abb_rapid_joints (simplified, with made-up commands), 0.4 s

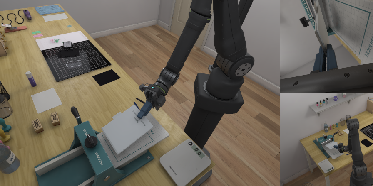R joints 67 38 128 133 62 -72, 336 -364 147, 87 -38 -30, -23 23 -95, 5. Camera 754 -318 671, -72 -10 -69, -19 98 6
MoveAbsJ [66.6,38.0,127.8,133.0,62.4,-72.5], v10, fine, tool0;
g_MoveTo 5.3;

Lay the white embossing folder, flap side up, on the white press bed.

MoveAbsJ [64.9,41.1,127.5,135.7,64.0,-75.0], v50, fine, tool0;
g_MoveTo 6.0;
